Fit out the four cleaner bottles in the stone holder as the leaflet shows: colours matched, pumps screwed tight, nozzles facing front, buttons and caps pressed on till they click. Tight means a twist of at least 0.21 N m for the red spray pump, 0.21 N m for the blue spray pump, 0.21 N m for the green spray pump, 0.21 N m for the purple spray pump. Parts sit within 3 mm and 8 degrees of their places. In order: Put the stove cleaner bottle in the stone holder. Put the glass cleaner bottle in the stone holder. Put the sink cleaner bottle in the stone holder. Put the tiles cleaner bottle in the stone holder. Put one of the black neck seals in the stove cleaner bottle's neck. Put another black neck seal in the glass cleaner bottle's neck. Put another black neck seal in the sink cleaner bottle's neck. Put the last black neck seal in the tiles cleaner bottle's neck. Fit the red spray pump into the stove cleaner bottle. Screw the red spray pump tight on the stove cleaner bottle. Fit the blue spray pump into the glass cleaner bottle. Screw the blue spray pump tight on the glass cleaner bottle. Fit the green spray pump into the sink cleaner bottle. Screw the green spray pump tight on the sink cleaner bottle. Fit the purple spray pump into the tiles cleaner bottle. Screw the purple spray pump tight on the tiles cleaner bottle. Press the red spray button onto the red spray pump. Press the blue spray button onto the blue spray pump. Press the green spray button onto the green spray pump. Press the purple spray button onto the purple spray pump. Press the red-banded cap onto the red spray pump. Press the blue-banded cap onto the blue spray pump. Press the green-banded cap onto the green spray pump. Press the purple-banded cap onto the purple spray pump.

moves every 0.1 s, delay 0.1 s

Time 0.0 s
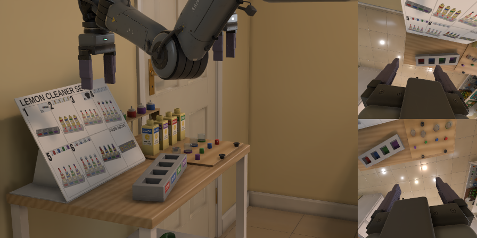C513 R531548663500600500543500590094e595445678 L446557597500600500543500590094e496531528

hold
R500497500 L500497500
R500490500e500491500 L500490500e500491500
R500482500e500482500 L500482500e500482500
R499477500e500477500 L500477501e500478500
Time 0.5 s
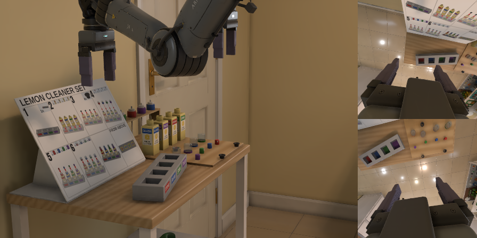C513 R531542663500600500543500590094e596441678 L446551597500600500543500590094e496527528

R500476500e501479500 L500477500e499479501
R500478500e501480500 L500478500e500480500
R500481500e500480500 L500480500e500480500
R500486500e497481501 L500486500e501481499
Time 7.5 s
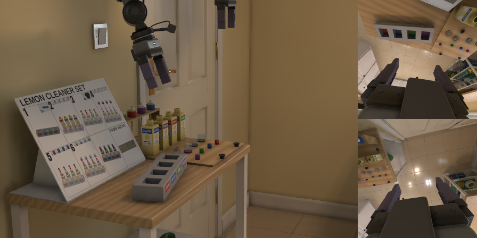C513 R547531810500600500543500590094e610429821 L485564655532594489534500594094e469462597

B518451500
B516455500
B514460500
B512466500
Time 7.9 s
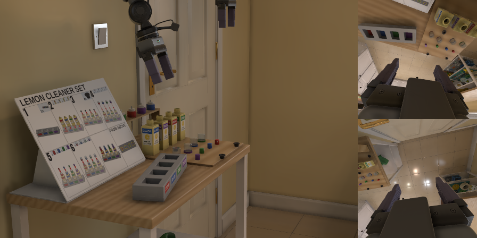C513 R549531828500600500543500590094e613429843 L487564673532594489534500594094e471462618

L500500499 B511471500
B509477500
B506482500
B504488500
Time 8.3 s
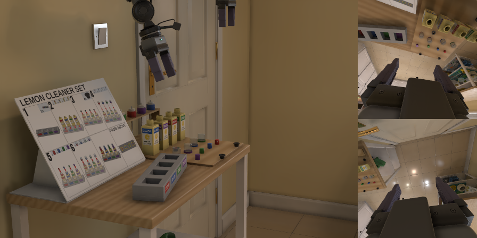C513 R550531839500600500543500590094e614429854 L488564685532594489534500594094e472462629

B502494500
hold
hold
hold
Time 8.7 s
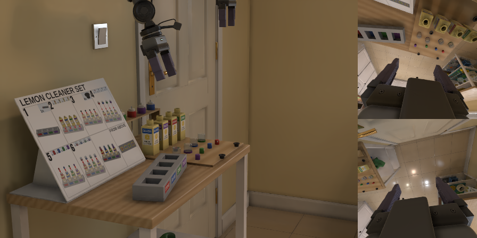C513 R550532841500600500543500590094e614429856 L488564686532594489534500594094e472462631

hold
L500496507501500502500
L500494515501501504500
L499501526502502506500
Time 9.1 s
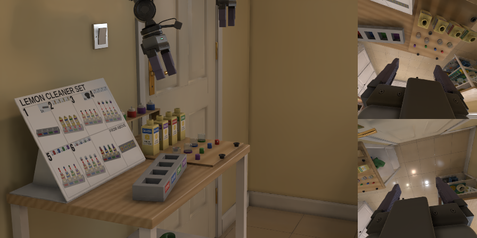C513 R550532841500600500543500590094e614429856 L488563689529595489535500594094e472462632

L499510535503502508460
L500517541503502509500
L499521543504502510500
L499524541504502510500e495515537
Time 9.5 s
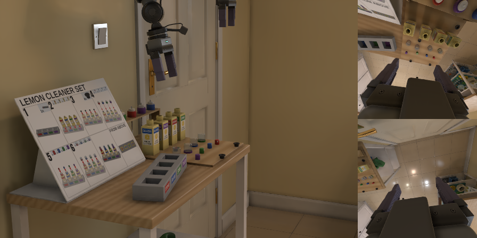C513 R550531841500600500543500590094e614429856 L488571708514599494538500593089e469468646

L499527538504502510500e497515537
L499532535504502509500
L499536530503502507500
L499537521502501505500
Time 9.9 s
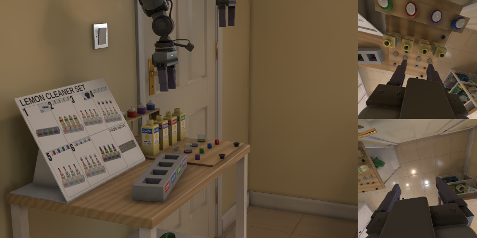C513 R550531841500600500543500590094e614429856 L488584722504600498540500591054e469476662

L499535514502501504500
L500527507
L500519502
L500509500e501503503
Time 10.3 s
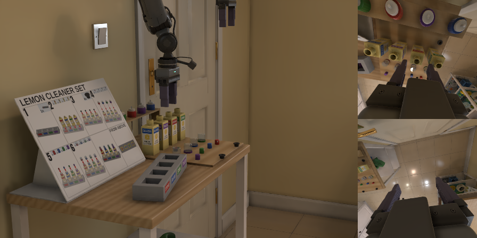C513 R550531841500600500543500590094e614429856 L488596726500600500541500591054e472484667

L500503499e500500502
L499500500e500499500
hold
L500501500
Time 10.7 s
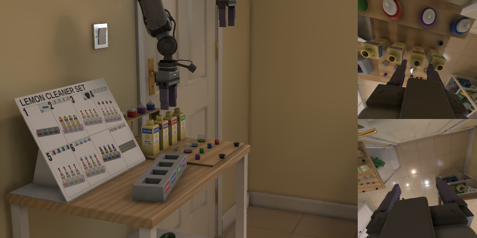C513 R550531841500600500543500590094e614429856 L488597726500600500541500591054e472484667

L500508499500501500500
L500516499500502500500
L501523499
L500525500
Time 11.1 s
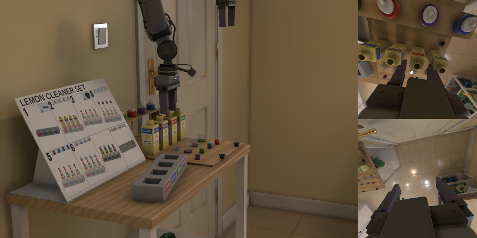C513 R550531841500600500543500590094e614429856 L488603725500600500543500590054e474487668

L500520500
L500513500
L500507500e501501504
hold
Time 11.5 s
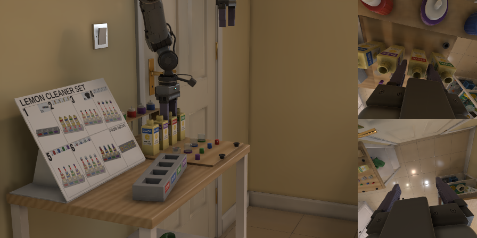C513 R550531841500600500543500590094e614429856 L488610725500600500543500590054e476491670

hold
L500500499500500500479
hold
hold
hold
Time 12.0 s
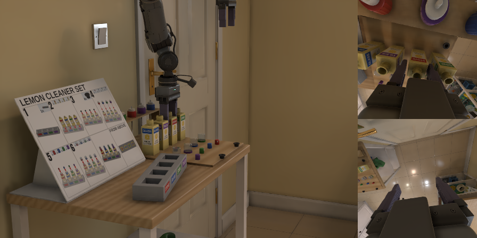C513 R550531841500600500543500590094e614429856 L488610725500600500543500590052e476491670

hold
hold
hold
hold
L500488500
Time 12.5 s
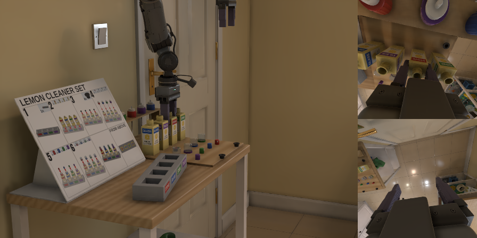C513 R550531841500600500543500590094e614429856 L488609725500600500543500590044e476491670

L500476500
L498464500
L500455500e488475490
L500450498e488471489
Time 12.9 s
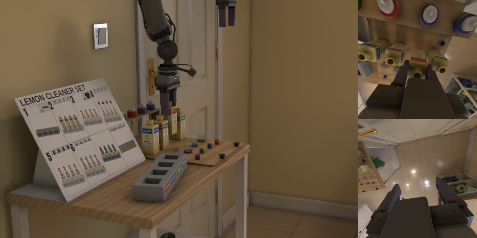C513 R550532841500600500543500590094e614429856 L488592725500600500543500590044e471483666

L499449493e490471485
L499452484e492471477
L499458475500499500500
L498471463500498500500
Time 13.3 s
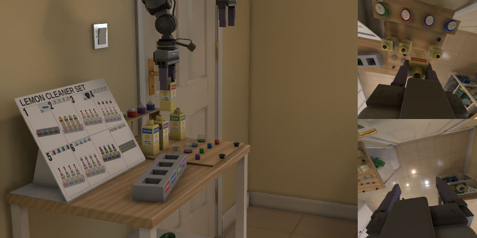C513 R550531841500600500543500590094e614429856 L487574718500600501542500591044e468470656

L498484454499497500500
L498496449499497500500
L498505449500497500500e516494450
L498509449500498499500e519493450
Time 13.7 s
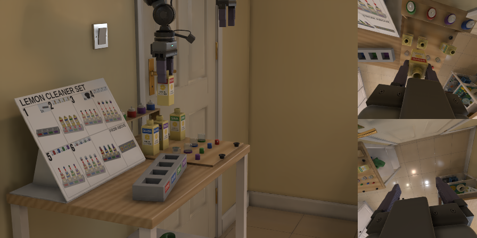C513 R550531841500600500543500590094e614429856 L486571694500600500538500593044e472466634

L497508449500498500500e523493451
L497508449500497500500e527494453
L498509449500497500500e529493457
L498509449500497500500
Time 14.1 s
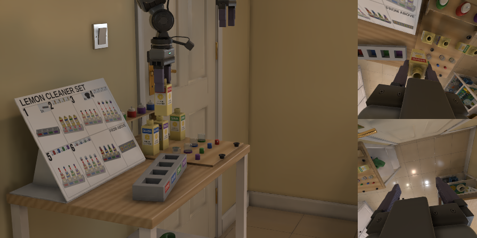C513 R550531841500600500543500590094e614429856 L484575674500600500535500594044e483463613

L497508449500497500500
L497508448500497500500
L497508448500497500500
L498508449499497500500
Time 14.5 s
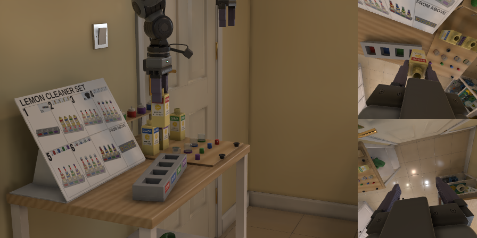C513 R550531841500600500543500590094e614429856 L482579652500600501530499595044e498460597

L498508449499498500500
L497509449500498500500
L497508448500497500500
L497508449500497501500
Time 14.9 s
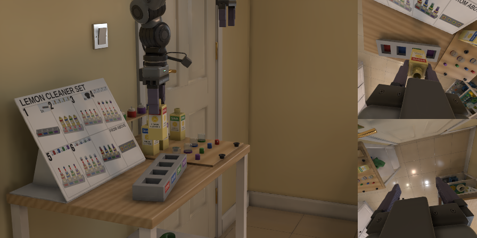C513 R550531841500600500543500590094e614429856 L480583629501600500527500596044e509457589

L498508449500497501500
L498508449500497500500
L497509450500497500500
L497514455499498500500
